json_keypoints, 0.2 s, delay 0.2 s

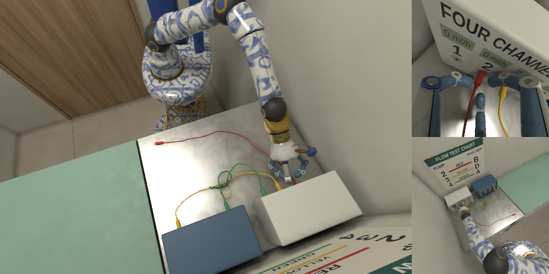R 603 472 50, 70 30 -65, 34 -94 -6, 30, tips 0 -23 133, 20 11 133, -20 12 133. Base. Camera 761 218 731, -43 -4 -90, 0 100 -4
{"arm": {"points": [519.1, 436.7, 128.6, 594.3, 495.8, 51.9, 611.5, 448.6, 48.9], "thumb": [0.0, -23.3, 132.5], "index": [19.7, 11.3, 132.7], "middle": [-20.2, 11.9, 132.6]}, "base": [0.0, 0.0, 0.000]}

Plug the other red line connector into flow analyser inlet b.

{"arm": {"points": [500.9, 419.0, 158.0, 579.1, 462.4, 74.1, 588.7, 413.0, 72.6], "thumb": [0.0, -23.4, 132.4], "index": [19.7, 11.1, 132.7], "middle": [-20.0, 11.9, 132.7]}, "base": [0.1, 0.0, 0.000]}
